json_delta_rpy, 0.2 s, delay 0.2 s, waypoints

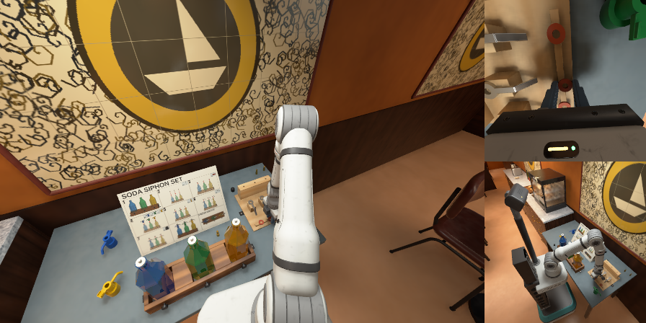R 446 -154 770, 1 0 -100, -99 -16 -1, 26. Base. Camera 5 126 1578, 73 -21 -65, -28 -96 0

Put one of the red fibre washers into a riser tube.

{"arm": {"position": {"x": -0.4, "y": 1.2, "z": 21.5}, "grip": 0.15}, "base": {"forward": 0.2, "left": 0.0, "turn_left": 0.0}}
